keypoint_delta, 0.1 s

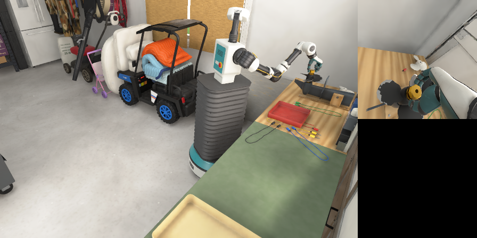R 1072 736 1814, 0 100 1, 99 -1 16, 43, tips 15 18 125, 23 76 125, 6 76 125, -10 40 66, -21 39 59. Base. Camera 1784, 0 55 83, 100 0 0

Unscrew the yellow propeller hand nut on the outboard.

R501500502507500530490501464t500500500i500500500m500500500r500500499l500500500 B500500500
